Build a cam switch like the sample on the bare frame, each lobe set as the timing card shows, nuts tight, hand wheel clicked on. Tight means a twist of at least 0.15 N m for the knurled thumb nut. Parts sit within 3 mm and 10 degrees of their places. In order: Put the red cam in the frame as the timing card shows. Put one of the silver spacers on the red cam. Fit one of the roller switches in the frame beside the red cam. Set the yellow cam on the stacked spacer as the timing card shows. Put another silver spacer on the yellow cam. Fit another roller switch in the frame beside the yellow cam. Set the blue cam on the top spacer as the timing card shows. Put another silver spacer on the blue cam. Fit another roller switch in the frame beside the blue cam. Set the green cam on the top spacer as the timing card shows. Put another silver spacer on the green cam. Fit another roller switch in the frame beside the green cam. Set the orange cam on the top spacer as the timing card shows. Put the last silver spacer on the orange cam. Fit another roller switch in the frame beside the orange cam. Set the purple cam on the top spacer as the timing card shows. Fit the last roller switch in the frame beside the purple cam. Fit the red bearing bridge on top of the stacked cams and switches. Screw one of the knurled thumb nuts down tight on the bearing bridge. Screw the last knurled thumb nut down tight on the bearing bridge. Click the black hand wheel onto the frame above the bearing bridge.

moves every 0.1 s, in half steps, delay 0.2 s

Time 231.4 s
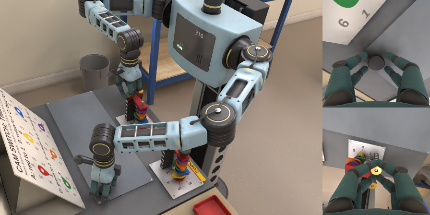C541 R486686482500600500447500585000t519497629i519506631m481505631r481495630e445632547 L475714398500600500522500598038t519527631i519473631m481472631r481528631e550642404

R504498499499654502500i500468477
R503500499500654500500e499496496
R503500499500656500500
R503500499500656500500
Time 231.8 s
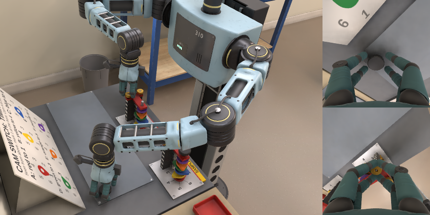C541 R486686482500600500542500591000t519497629i519507631m481505631r481495630e445632546 L475714398500600500522500598038t519527631i519473631m481472631r481528631e550642403

R503498499500654500500
R500498500498654499500
R500500500498654499500
R500500500500654500500
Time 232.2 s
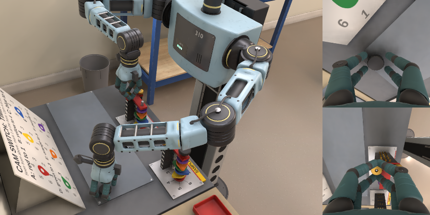C541 R486686482500600500594500535000t519497629i519507631m481505631r481495630e445632546 L475714398500600500522500598038t519527631i519473631m481472631r481528631e550643404

R498500499500654500500
R498498499500628500500
R498498499500582500500
R501500498
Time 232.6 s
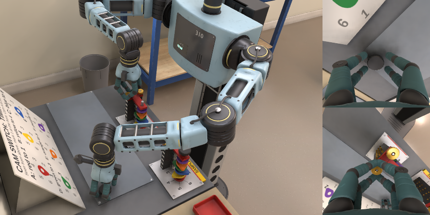C541 R485686482500600500585500447000t519497629i519507631m481505631r481495630e445632547 L475714398500600500522500598038t519527631i519473631m481472631r481528631e550643404

R501500498
hold
hold
R502500501499492502500i500468478r500531478
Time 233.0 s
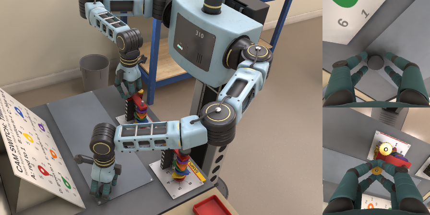C541 R485686482500600500579500439000t519497629i519507631m481505631r481495630e445633547 L475714398500600500522500598038t519527631i519473631m481472631r481528631e550643404

R503500503499478502500t500513493i500475485m500476485r500524485
R503498503500438500500t500501498i500491494m500492495r500508495e499494504
R501498503500396500500t500493501i500503499m500505500r500495500
R501500503500366500500t499492502i500504500m500506501r500494501
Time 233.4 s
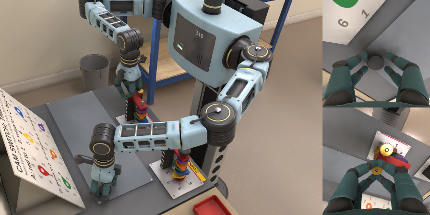C541 R485686482499600500586501449000t519497629i519507631m481505631r481495631e445632547 L475714398500600500522500598038t519527631i519473631m481472631r481528631e550643404

R501500503500352500500m500505501r500495501
R502500501500348500500
R502498501500346500500m500502500
R502498501500346500500e501494496
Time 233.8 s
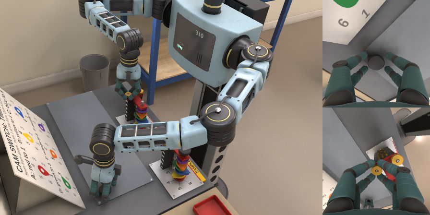C541 R485686482500600500593500537005t518489631i519511631m481510631r481489631e445632547 L475714398500600500522500598038t519527631i519473631m481472631r481528631e550642404

R503500503500346500500
R501500503499348502500
R501498503499348502500
R502498501499348502500
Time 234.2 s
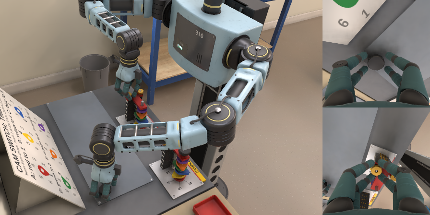C541 R485686482500600500541500591006t518489631i519511631m481511631r481489631e445632547 L475714398500600500522500598038t519527631i519473631m481472631r481528631e550642404

R502498501500346500500
R502500501500346500500
R501500503500346500500e499494502
R501500503500348500500
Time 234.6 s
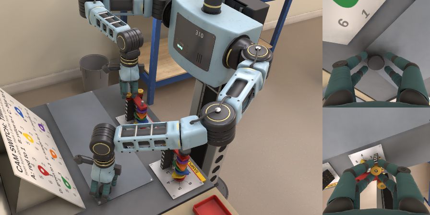C541 R485686482500600500456500590006t518489631i519511631m481511631r481489631e445632547 L475714398500600500522500598038t519527631i519473631m481472631r481528631e550642404

R501498503500348500500
R502498501500346500500
R502498501500346500500
R502500501500346500500
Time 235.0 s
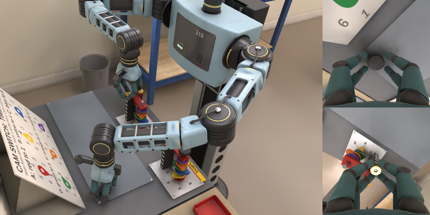C541 R485686482500600500403500523006t518489631i519511631m481511631r481489631e445631547 L475714398500600500522500598038t519527631i519473631m481472631r481528631e550642404

R501500503500348500500
R501500503500348500500
R501498503500348500500e500496500
R502498501500346500500
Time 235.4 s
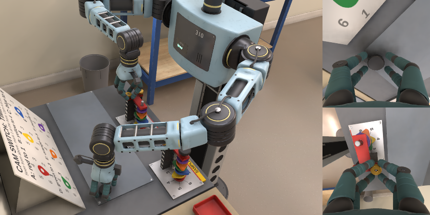C541 R486686482500600500420500440006t518489631i519511631m481511631r481489631e445632547 L475714398500600500522500598038t519527631i519473631m481472631r481528631e550642404

R502498501500346500500
R502500501500346500500
R502500501500356500500
R501500503500396500500
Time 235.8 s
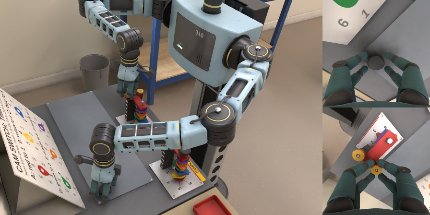C541 R486686482500600500496500400006t518489631i519511631m481511631r481489631e445631547 L475714398500600500522500598038t519527631i519473631m481472631r481528631e550642404

R501500503499442502500
hold
hold
R502498501
